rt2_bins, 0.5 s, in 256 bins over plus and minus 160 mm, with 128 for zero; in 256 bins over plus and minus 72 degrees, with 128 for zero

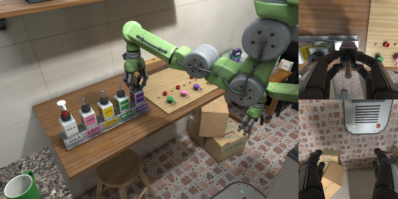R 252 -187 713, 0 0 -100, 0 100 0, 126, tips 18 -74 147, 18 74 147, -18 74 147, -18 -74 147. L 530 383 1047, 0 0 -100, 4 -100 0, 9, tips 19 12 145, 18 -13 145, -18 -12 145, -18 13 145. Base. Camera -244 773 1584, 70 -41 -58, -53 -85 -3

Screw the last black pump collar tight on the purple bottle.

0 128 128 128 128 128 128 0 128 128 128 128 128 128 128 128 128 128 128 128 128 127 128 128 128 128 225 129 141 133 127 108 137 127 111 135 127 147 137 128 128 128
